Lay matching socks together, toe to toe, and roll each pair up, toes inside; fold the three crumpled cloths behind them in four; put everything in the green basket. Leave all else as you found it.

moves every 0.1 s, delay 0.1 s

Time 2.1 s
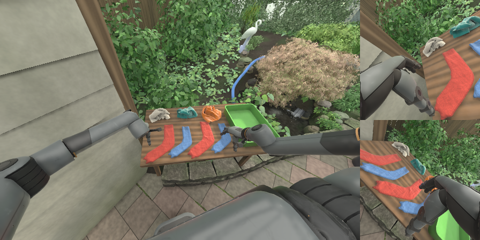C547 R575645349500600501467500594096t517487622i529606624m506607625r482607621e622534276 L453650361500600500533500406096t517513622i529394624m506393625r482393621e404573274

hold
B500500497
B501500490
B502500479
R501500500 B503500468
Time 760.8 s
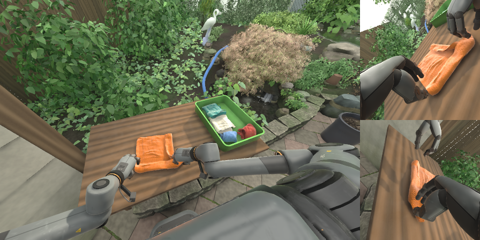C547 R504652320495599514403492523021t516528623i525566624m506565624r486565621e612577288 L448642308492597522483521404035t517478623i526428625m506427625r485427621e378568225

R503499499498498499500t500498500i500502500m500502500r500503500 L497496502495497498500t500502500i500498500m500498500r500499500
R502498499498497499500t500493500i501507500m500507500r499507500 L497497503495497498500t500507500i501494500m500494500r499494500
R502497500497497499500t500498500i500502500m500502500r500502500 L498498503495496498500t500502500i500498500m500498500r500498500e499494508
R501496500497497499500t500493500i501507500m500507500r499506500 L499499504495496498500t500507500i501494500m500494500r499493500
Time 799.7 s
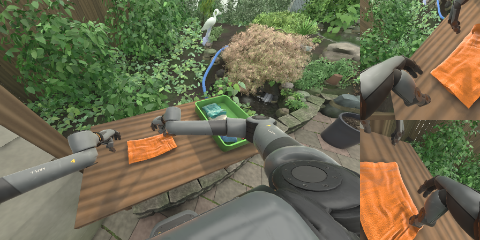C547 R471644365499600500419499559065t516506624i527588625m506588625r484588621e575580319 L414639339500600500505500400059t517491624i527416625m506415624r484415621e378555239

R494500490499483500500i500502500m500502500r500502500 L489496482500508500500t500501500i500499500
R493501491500484500500 L489497483499508500500t500501500i500499500m500499500r500498500
R493502490500484500500i500501500m500501500 L489496483500507500500t500501500
R493503489500483500500t500499500i500501500m500501500r500501500 L488497483500507500500t500502500i500498500m500498500r500498500
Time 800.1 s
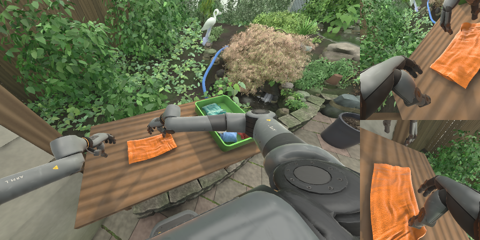C547 R468643361500600501407500537070t516503624i528590625m506590625r484590621e573575321 L409637331500600500493500400061t517492624i527415625m506414624r484414621e376549232

R492503489500482500500 L488498482499508500500
R492503489499482500500i500501500m500501500r500501500 L488497482500508500500m500498500
R493503490499483500500 L489497482500507500500i500499500
R493504490500484500500t500499500i500501500m500501500r500501500e488495505 L490498483500507500500t500501500i500499500r500499500
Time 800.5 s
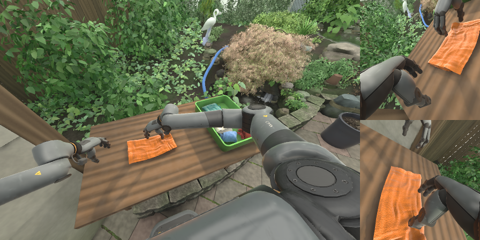C547 R465645356500600500401500511072t516502624i528591625m506591625r483591621e569572324 L404636323500600501481500402065t517494624i527413625m506413624r484413621e375543225

R493504490500484500500e487497504 L490498484499507500500m500499500
R493503490500485500500i500501500m500501500r500501500e487499503 L490498484499506500500t500502500i500498500m500499500r500498500
R494504492500487500500 L491498486500505500500
R494504493500488500500t501499500i500501500m500501500r500501500 L493499487500505500500t500502500m500498500r500498500
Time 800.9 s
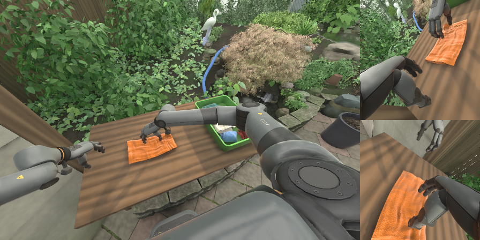C547 R462647352500600500401500487074t516502624i528592625m506592625r483592621e564571326 L399635316500600500471500404066t516495624i527412625m506412624r484412621e376537220

R495502494500490500500 L494499489499505500500
R496501495500492500500 L495499492499504500500
R498501497500495500500 L498499495e501493500
hold
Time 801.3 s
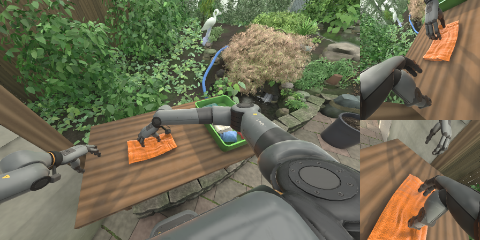C547 R460648349500600500404500472075t517501624i528592625m506593625r483593621e560572326 L396635311500600500465500406069t516496624i527411625m506410624r484410621e376533218

hold
hold
hold
R500504501
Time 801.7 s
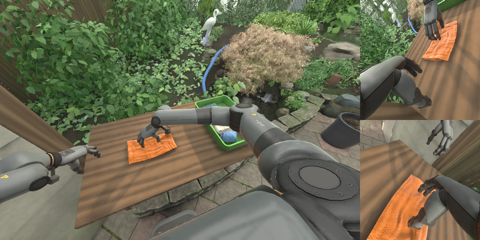C547 R459648349500600500405500470075t517501624i528592625m506593625r483593621e559572326 L396635311500600500465500406070t516496624i527411625m506410624r484410621e376533218

R500508503500499500500
R499511503500498501500
R499512503500498501500
R499512503
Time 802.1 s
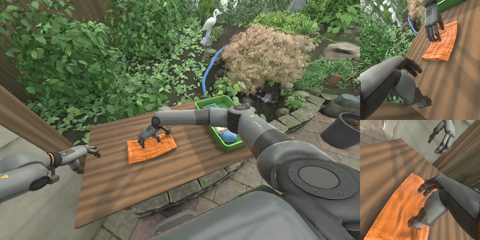C547 R459652350499600500405499468075t517501624i528592625m506593625r483593621e558574325 L396635311500600500465500406070t516496624i527411625m506410624r484410621e376533218

R500511503500499500500 L500500500
R500509501
R500508500
R500507500
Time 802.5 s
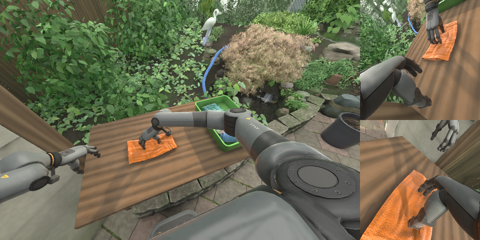C547 R459657351499600500406499467075t517501624i528592625m506593625r483593621e555577324 L396635311500600500465500406070t516496624i527411625m506410624r484410621e376533218

R500507500
R500506500
R500506500
R500504500
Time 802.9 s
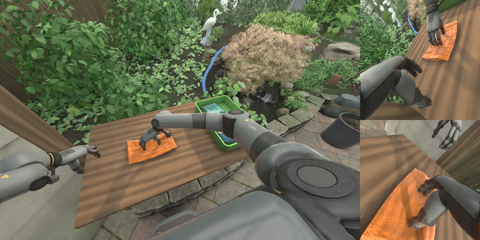C547 R459660351499600500406499467075t517501624i528592625m506593625r483593621e554578323 L396635311500600500465500406070t516496624i527411625m506410624r484410621e376533218

R500503500
Rt500502500i500498500m500498500r500498500
Rt500509500i500495500m500497500r501494500
Rt500519500i499490500m500494500
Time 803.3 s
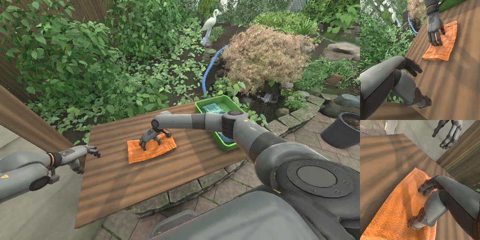C547 R459660351499600500406499467074t517501624i528592625m506592624r483592621e554579323 L396635311500600500465500406070t516496624i527411625m506410624r484410621e376533218

Rt501525499i499487500m500492500r500495500
Rt501519499i499489500m500492500r500495500
Rt500510499i499492500m500492500r501491500
Rt500503499i500494499m500493499r501490500
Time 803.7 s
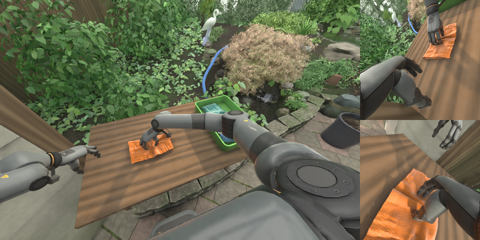C547 R459660351499600500406499467043t518523623i527580625m506584624r484585621e554579323 L396635311500600500465500406070t516496624i527411625m506410624r484410621e376533218

Rt500497500i500498500m500497500r500495500
Rt500493500i500501500m500499500r500499500
R501502500500500501500t499486501i501507500m500504501r499507500
Rt499491501i500503500m500500501r500502500
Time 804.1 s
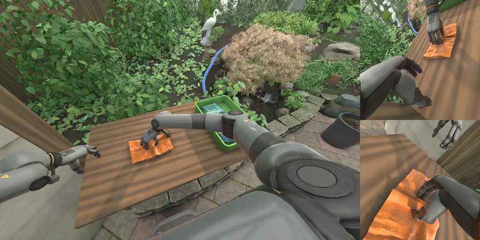C547 R459660351499600500406499467041t518521623i526578625m506580624r485578621e554579323 L396635311500600500465500406070t516496624i527411625m506410624r484410621e376533218

Rt499490501i500505500m500502501r500503500
Rt500495500i500500501m500499500r500498500
R501502500499500500500
Rt500502500i500497500m500497500r500497500
Rt500506500m500499500r500495500
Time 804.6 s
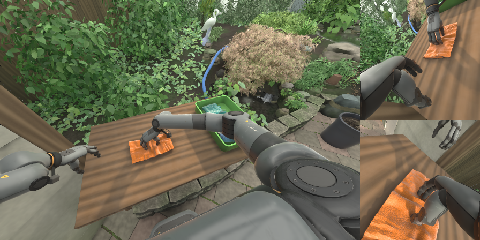C547 R459660351498600500406498467053t517511624i527581625m506581625r484581621e554579323 L396635311500600500465500406070t516496624i527411625m506410624r484410621e376533218

Rt501517498i499492499m500496499
R501502500500500501500t502527495i499487498m500493498r500496500
Rt502527494i499486497m500491498r500496500
Rt502520495i499487498m500491499r501494500
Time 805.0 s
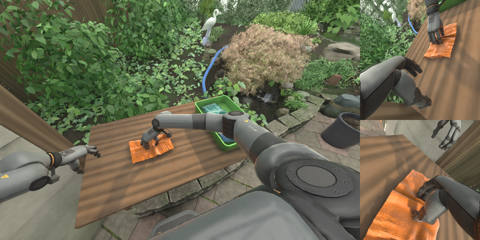C547 R459660351497600499406497467034t517525622i526574624m506577624r485576621e554580323 L396635311500600500465500406070t516496624i527411625m506410624r484410621e376533218

Rt501512497i499490499m500491500r501493500
Rt501506499i499493499r501493500
Rt501504500r501494500
Rt501503500i500495499m500495500r500494500
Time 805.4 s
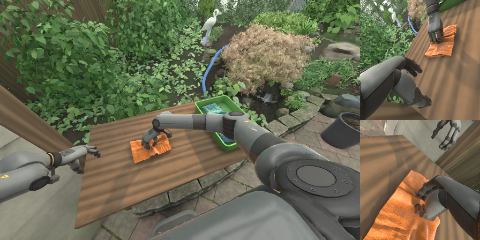C547 R459660351497600499406497467014t517537620i525567624m506569624r485569621e555580323 L396635311500600500465500406070t516496624i527411625m506410624r484410621e376533218

R501501500500500501500t500502500
hold
Rt501505499i500494499m500495499r500497499
Rt501510497i499491498m500494498
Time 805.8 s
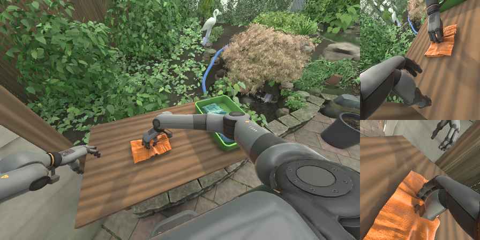C547 R459660351496600499406495467014t517535621i525566624m506567625r486564621e555580323 L396635311500600500465500406070t516496624i527411625m506410624r484410621e376533218

Rm500494498
Rt501509497i499493498
Rt501507498i500494499m500495499r500499500
Rt501505499i500495499m500496499
Rt501503499i500496499r500499500
Rt501504499r500498500
Rt501512496i499491497m500494498
Rt502519493i499487496m500491497
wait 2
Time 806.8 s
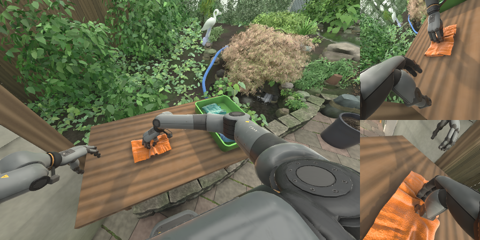C547 R459660351496600499406496467011t517537621i525563624m506565624r486560621e555580323 L396635311500600500465500406070t516496624i527411625m506410624r484410621e376533218

Rt503519493i499487496r500499500
Rm500492497
Rm500491497
Rt503519492r500498500
Ri499486495
hold
Rm500491497
hold
R500501501500500499500
R500499500t503520492
R500496500500500498500
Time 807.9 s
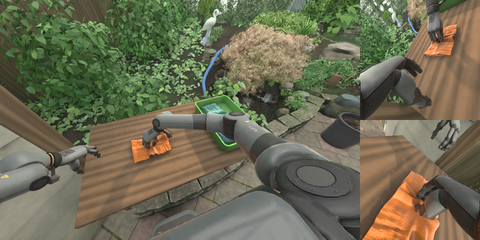C547 R459660351496600499406496467010t517537622i525563624m506564625r486558621e555580323 L396635311500600500465500406070t516496624i527411625m506410624r484410621e376533218

R500493500501500497500
R500491500m500491497
R500490500500500498500r500499500e501491504
R500489500e501492504
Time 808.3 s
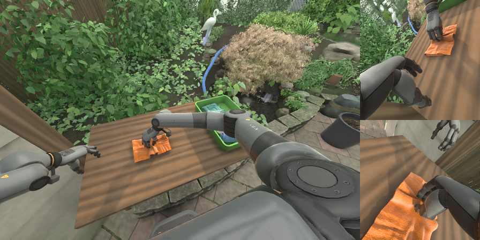C547 R459657351499600500406499467009t517537622i525563624m506563625r486558621e555578324 L396635311500600500465500406070t516496624i527411625m506410624r484410621e376533218

R500488500i499486496e503492503
R501487499
R500485499r500499500
R500485499i499485495m500491496r500498500 L500500500
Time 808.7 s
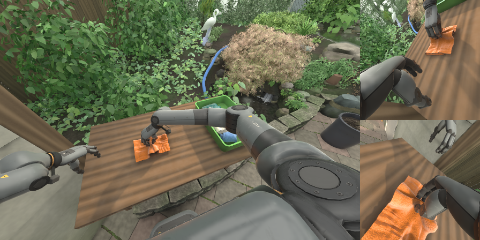C547 R459652351500600500406500467009t517537622i525562624m506563625r486558621e556574325 L396635311500600500465500406070t516496624i527411625m506410624r484410621e376533218

R500485499t503521492
R501486499
R500486499
R500488499t503522491
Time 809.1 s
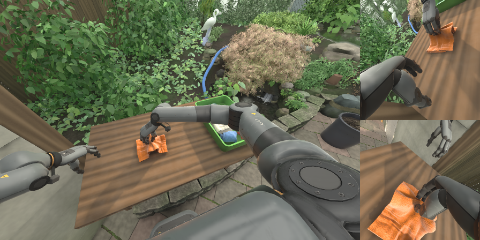C547 R459645350500600500406500467009t517537622i525562625m506562625r487557622e559572326 L396635311500600500465500406070t516496624i527411625m506410624r484410621e376533218

R501491499
R500495500
R500498500
hold
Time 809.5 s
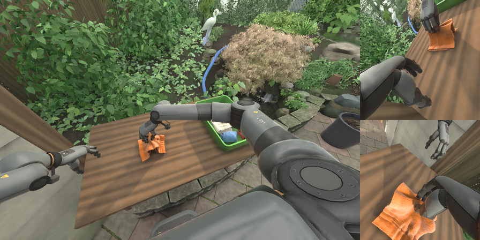C547 R459642350500600500406500467009t517537622i525562625m506562625r487557622e560570327 L396635311500600500465500406070t516496624i527411625m506410624r484410621e376533218

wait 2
R500496500
R500491500
R500487499500500501500
R501486499
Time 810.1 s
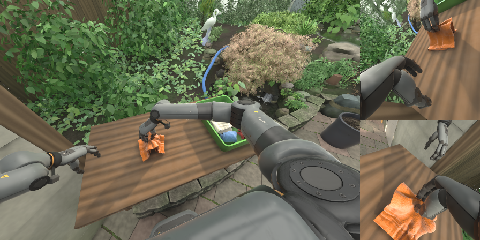C547 R459640350500600500406500467009t517537622i525562625m506562625r487557622e560569327 L396635311500600500465500406070t516496624i527411625m506410624r484410621e376533218

R501484499499500501500
R501483499499500502500
R501484499e506491502
R501485499500500501500
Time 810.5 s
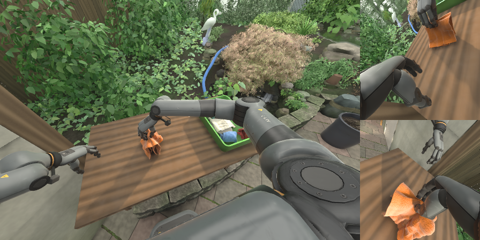C547 R459634350498600499406498467009t517537622i525562625m506562625r487557622e563567327 L396635311500600500465500406070t516496624i527411625m506410624r484410621e376533218

R501484499499500501500
R502485499499501502500
R502485498499502502500
R504485498499503502500
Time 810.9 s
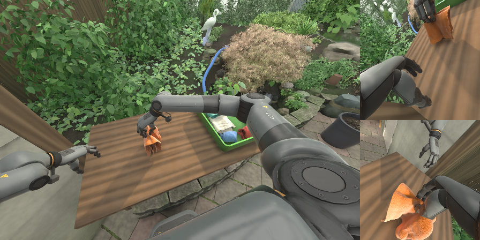C547 R460627349496600499405495468009t517537622i525562625m506562625r487557622e565564328 L396634311500600500465500406070t516496624i527411625m506410624r484410621e377532218

R504485499499503502500
R504487499500503502500
R504489499500502502500
R503492499499502501500
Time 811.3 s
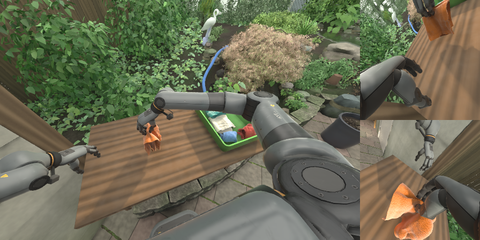C547 R461620349493600498404492472009t516537622i525562625m506562625r487557622e569561327 L396634311500600500465500406070t516496624i527411625m506410624r484410621e376532218

R501495499
hold
hold
hold
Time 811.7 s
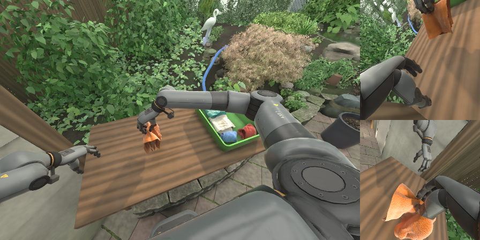C547 R462618348492600497404491474009t516537622i525562625m506562625r487557622e571561327 L396634311500600500465500406070t516496624i527411625m506410624r484410621e376532218

hold
hold
hold
hold
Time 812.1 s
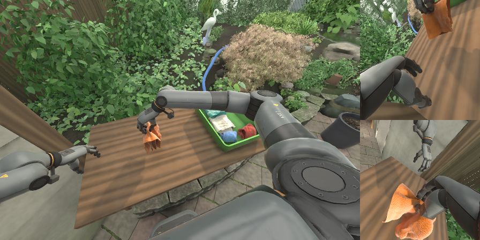C547 R462618348492600497404491474009t516537622i525562625m506562625r487557622e571561327 L396634311500600500465500406070t516496624i527411625m506410624r484410621e376532218

hold
hold
hold
hold
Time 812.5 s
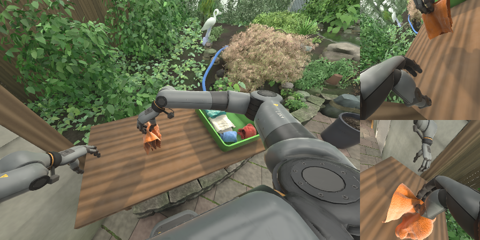C547 R462618348492600497404491474009t516537622i525562625m506562625r487557622e571561327 L396634311500600500465500406070t516496624i527411625m506410624r484410621e376532218

hold
hold
hold
hold
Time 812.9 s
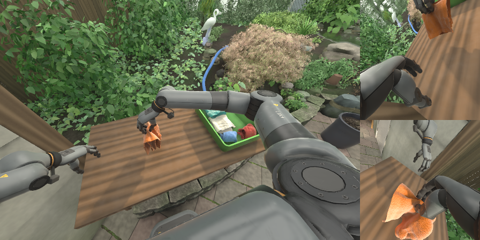C547 R462618348492600497404491474009t516537622i525562625m506562625r487557622e571561327 L396634311500600500465500406070t516496624i527411625m506410624r484410621e376532218

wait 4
R501500500 Lt500501500i500499500m500499500r500499500
R506498502500503500500 L500498498
R511496503500506500500 L501496497501499500500t500502500i500498500m500498500r500498500
R515495503501507500500 L501494496i500498500
R518494503500508500500 L501494495501498500500t501502500i500498500m500498500r500498500
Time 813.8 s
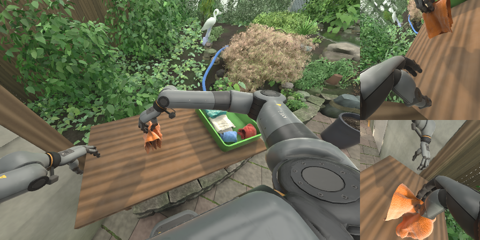C547 R464617349492600498403492478009t516537622i525562625m506563625r487557622e574560326 L396634310500600500465500406071t516497624i528410625m506409624r483409621e377532217

R520493504500510500500e523488493 L501493495501498499500i500498500
R522492505500512500500 L501493495501498499500t500502500i500498500m500498500r500498500
R524492506500512500500r500498499 L501492494501498500500t500502500
R525492506500512500500m500490496 L501492493501497500500t500503500i500498500m500498500r500498500
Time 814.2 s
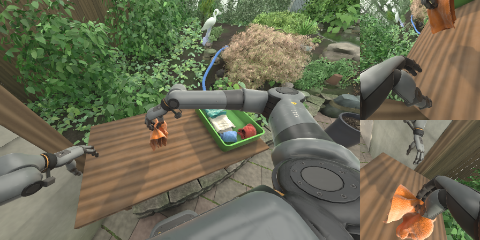C547 R473614351492600500401492493009t514537622i525562625m506563625r487557622e583555323 L396631309501600502468502405075t517499624i528407625m506407624r483407621e377531213

R526492507500513499500 L501491493501497499500
R527492507500513499500 L501490494501498499500t500502500i500498500m500498500r500498500
R527493507500512499500 L501490494501498500500
R527494507500512499500 L501491493501497500500t500502500i500498500m500498500r500498499
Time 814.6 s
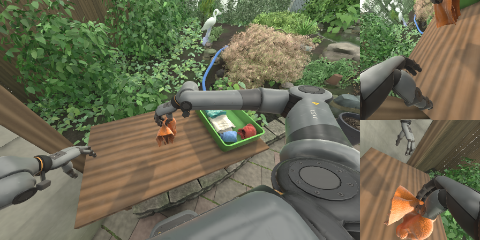C547 R484611354493600501401492512008t513537622i525561625m506563625r487557622e593551318 L396627306501600503471504404080t517502624i528405625m506405624r483405622e379529208

R527494508500512500500i499485495 L501491493502497500500t500501500
R528494508499511500500t507522491 L501491493502497499500t500502500i500498500m500498500r500498500
R529494508499511499500 L501491492r500498500
R531494509500512499500m500489496 L501491492501498500500t500502500i500498500m500498500r500498500
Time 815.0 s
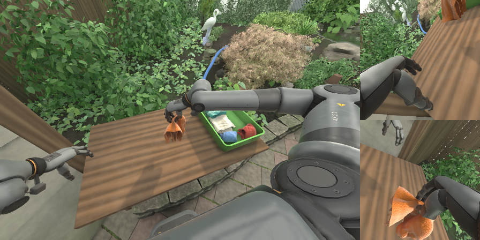C547 R496608357493600502404493528008t512537622i525560625m506563625r487557622e602546311 L397623303501600506476506403084t517504624i528403625m506403624r483403621e380527203

R532493510500512499500t508523491 L501491493501497500500
R533494510500511499500r500497499 L501492493501497499500t500502500i500498500m500498500r500498500
R533494510500511499500 L501492494501498500500
R534495510499512499500 L501493494501498500500i500499500m500498500r500498500
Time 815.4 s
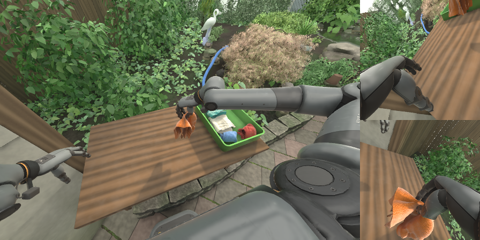C547 R510605361495600503411494544008t511536622i525559624m506563625r487557622e609540303 L397619300502600507480508402089t516506624i528401625m506401624r483401621e383525198

R535495511499512499500 L501493494501498500500
R535495511500511500500t509524491i499487495m500489496 L502493493501498500500t500501500i500499500r500499500
R535495510500511499500 L501493493501498499500m500499500
R534496510499511499500 L501493493501497499500i500499500m500499500r500499500
